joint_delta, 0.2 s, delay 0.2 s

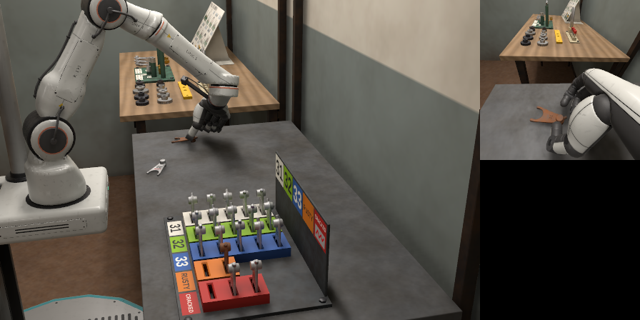R joints -16 24 108 -104 -70 121, 464 318 22, -46 19 -87, 37 93 0, 23, tips 24 35 155, 24 97 157, 9 62 105, -14 57 94, -30 56 85. Torso joints 391. Base. Camera 290 -1461 665, 17 91 -38, 98 -20 -2

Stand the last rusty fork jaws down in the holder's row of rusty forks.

R494511517508520467492t500504500i501493500m500500500r500501499l500500500 B500500500
